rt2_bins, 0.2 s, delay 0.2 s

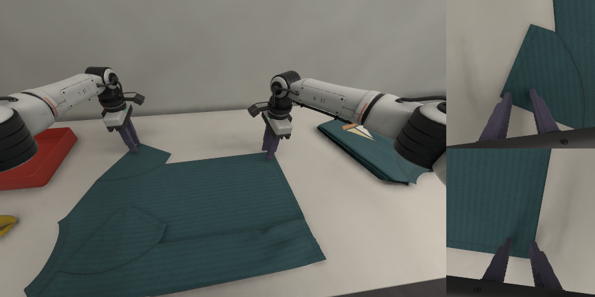R 602 -163 835, 0 0 -100, 99 16 0, 35. L 639 342 834, -1 0 -100, -99 -16 1, 35. Base. Head 0 45. Camera 151 0 1304, 71 0 -71, 0 -100 0

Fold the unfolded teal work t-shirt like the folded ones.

0 131 122 122 128 128 128 186 131 129 122 128 128 128 185 128 128 128 128 128
